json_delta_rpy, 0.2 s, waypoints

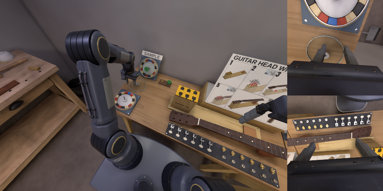R 298 -266 323, 0 0 -100, 0 100 0, 110. L 463 347 63, 0 1 -100, -9 100 1, 48. Base. Camera 37 32 649, 51 25 -82, 44 -90 0

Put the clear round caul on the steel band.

{"right": {"position": {"x": -0.2, "y": -0.1, "z": 0.0}}, "left": {"position": {"x": 40.2, "y": -20.8, "z": -5.8}, "rotation": {"roll": -0.5, "pitch": -0.1, "yaw": 7.5}}, "base": {"forward": -0.1, "left": -0.2, "turn_left": 0.0}}
